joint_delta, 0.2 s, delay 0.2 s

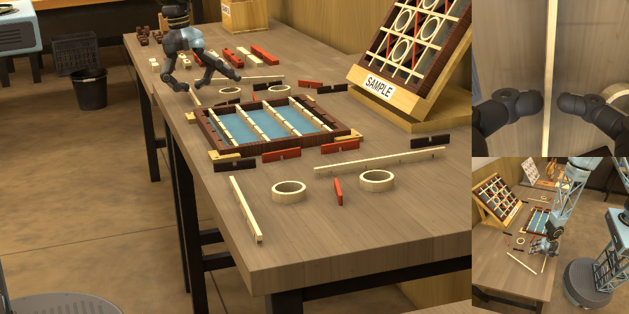R joints -19 44 0 126 -16 6 41, 558 159 31, 9 -1 -100, 99 -10 9, 13, tips 0 -19 158, 30 119 162, 0 17 160, -30 124 157. Torso joints 624. Camera 142 -1736 508, 25 91 -34, 95 -30 -9

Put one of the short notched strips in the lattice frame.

R496513496498501488501490t500504500i500506494m500495500r500500500
